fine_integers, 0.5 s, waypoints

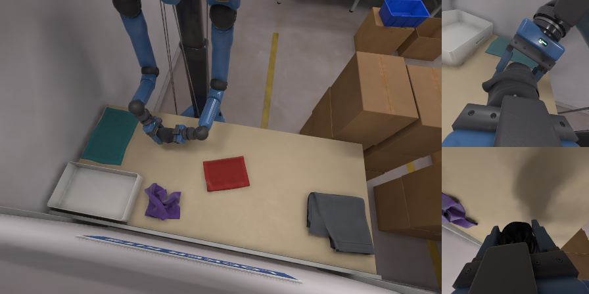R 481 -55 128, 22 44 -87, -97 4 -22, 68. L 476 -32 156, 4 -94 -34, -99 -9 13, 9. Base. Camera 955 367 1186, -41 -7 -91, -18 98 0
48139,-5507,12783,-18815,18618,2157,6774,47599,-3181,15594,15715,-13169,9630,850,0,0,0

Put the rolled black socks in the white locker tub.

48153,-5504,12788,-18826,18587,2051,6013,47572,-3167,15612,15718,-13160,9619,578,6,7,-1
